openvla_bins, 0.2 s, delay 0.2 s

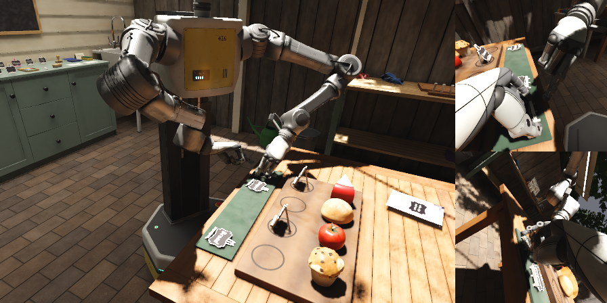R 44 70 1019, 49 85 21, 79 -53 32, 0, tips 27 85 103, 30 114 134, 5 43 70, -11 40 64. L 119 69 1053, -44 73 53, 32 -42 85, 33, tips 13 -15 134, 16 -80 136, 7 -47 80, -11 -44 71. Base. Camera 1286, 4 -90 -44

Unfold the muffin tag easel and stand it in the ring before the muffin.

132 134 130 128 128 128 0 128 128 128 128 128 128 128 128 128 128 128 128 128 128 128 128 128 128 36 128 128 128 128 129 128 128 128 128 128 128 128 128 128 128
